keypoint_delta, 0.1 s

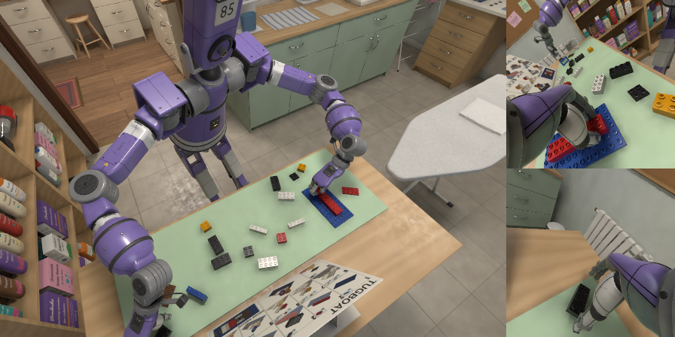R -292 800 55, 0 100 0, -48 0 -87, 88, tips 15 -5 125, 24 98 125, 6 98 125, -10 41 66. L 232 828 541, 0 100 0, 82 0 57, 26, tips 15 -25 124, 24 -65 126, 7 -66 125, -10 -43 56. Base. Camera 1729, -3 79 62, 100 3 0

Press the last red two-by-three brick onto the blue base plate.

R500500500498500496502500504t500500500i500500500m500500500r500500500 L500502499487500492512500508t504469490i498516494m499513494r500499500
